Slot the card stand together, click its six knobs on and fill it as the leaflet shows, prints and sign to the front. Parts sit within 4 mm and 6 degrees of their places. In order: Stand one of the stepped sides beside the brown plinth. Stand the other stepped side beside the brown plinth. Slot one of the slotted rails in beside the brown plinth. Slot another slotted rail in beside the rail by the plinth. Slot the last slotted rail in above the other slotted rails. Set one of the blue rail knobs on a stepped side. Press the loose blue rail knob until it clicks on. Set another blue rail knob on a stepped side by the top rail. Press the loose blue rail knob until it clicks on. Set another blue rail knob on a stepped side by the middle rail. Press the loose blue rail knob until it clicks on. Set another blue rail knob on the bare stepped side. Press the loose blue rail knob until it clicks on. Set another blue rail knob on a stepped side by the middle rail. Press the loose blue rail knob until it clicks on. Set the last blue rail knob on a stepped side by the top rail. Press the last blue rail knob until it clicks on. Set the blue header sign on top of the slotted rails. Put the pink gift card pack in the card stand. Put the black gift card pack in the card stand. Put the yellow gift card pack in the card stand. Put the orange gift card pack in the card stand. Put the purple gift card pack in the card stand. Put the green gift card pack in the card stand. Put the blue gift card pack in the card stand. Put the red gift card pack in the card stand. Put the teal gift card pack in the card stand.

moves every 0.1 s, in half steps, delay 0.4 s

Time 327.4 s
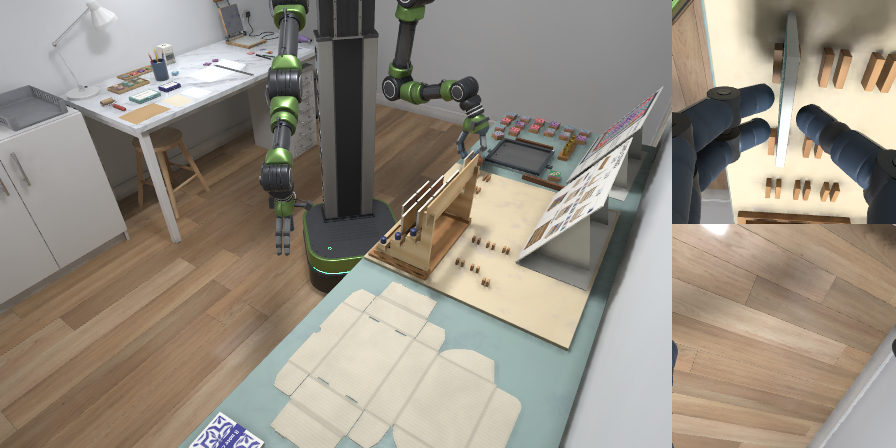C538 R462721511500598481494481402126t500425646i512574647m488574647e462630585 L621709611490598486581500442014t500516646i512486646m488485646e563675697

Lt500494499i500504500m500505500
hold
Lt500495500i500504500m500505500
Lt500496500i500504500m500505500
Lt500501500i500504500m500501500
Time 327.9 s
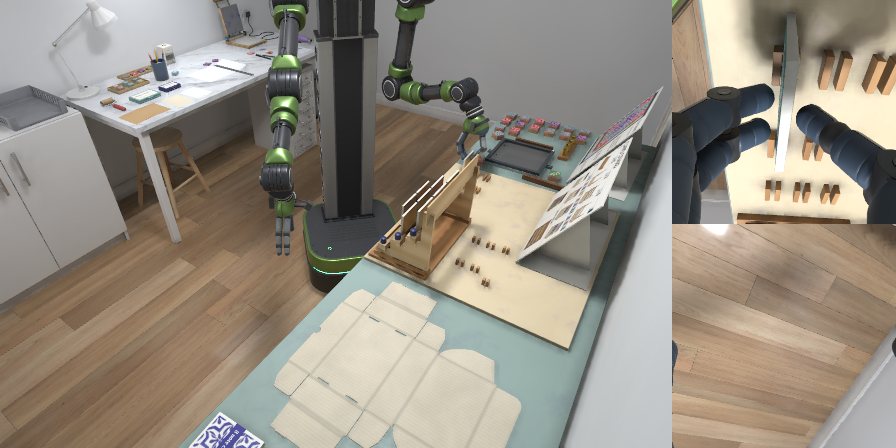C538 R462721511500598481494481402126t500425646i512574647m488574647e462630585 L621710611490598486581500442013t500515646i512486646m488485646e563675698

Lt500498499i500501499m500502499
Lt500494497i500503498m500504498
Lt500490495i500504497m500506497
L500498502t500491496i500505498
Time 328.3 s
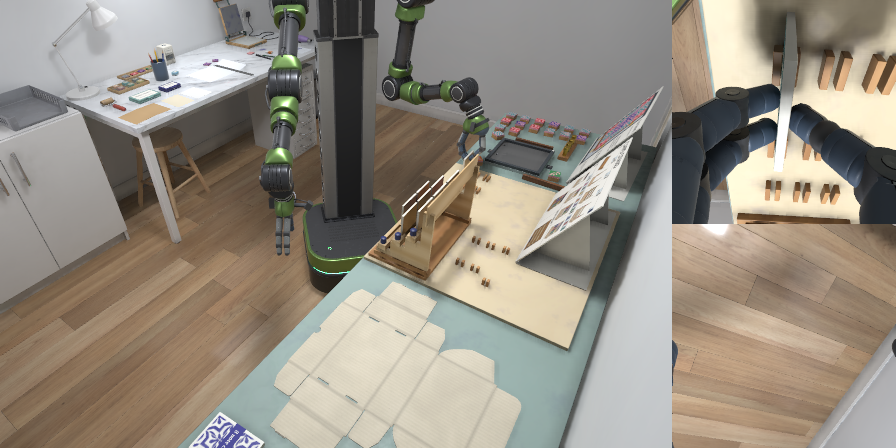C538 R462721511500598481494481402126t500425646i512574647m488574647e462630585 L621710611490598486581500442003t500510646i512490647m488490647e563675698

Li500506498
L500496502m500506497
L500490502
L498466500
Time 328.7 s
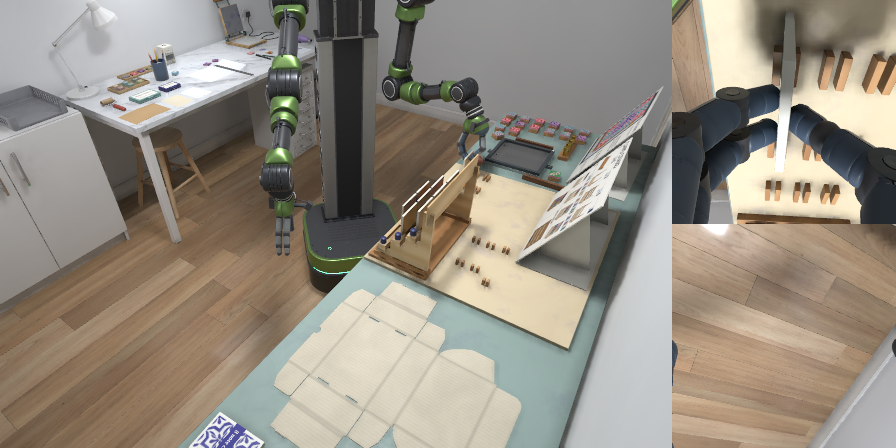C538 R462721511500598481494481402126t500425646i512574647m488574647e462630585 L621710611490598486581500442002t500509645i512490646m488491646e563675698

L496438496
L480412478498500498500
L462398457496500496500
L438406433494500494500
